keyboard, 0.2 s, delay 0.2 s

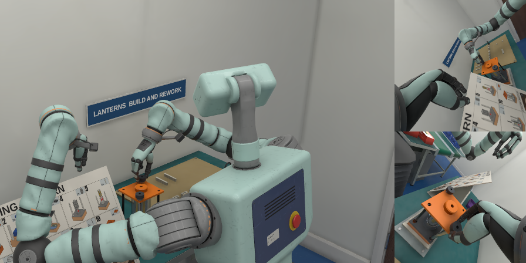R -130 789 1506, 0 100 0, -65 0 -76, 12, tips 13 22 104, 13 55 106, 6 37 53. L -263 633 1261, 1 98 17, -5 17 -98, 9, tips 13 -29 105, 18 -50 105, 4 -50 106. Base. Camera 957, 2 39 92, 100 -5 0

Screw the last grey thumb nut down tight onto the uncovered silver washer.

R> x12 L> x1
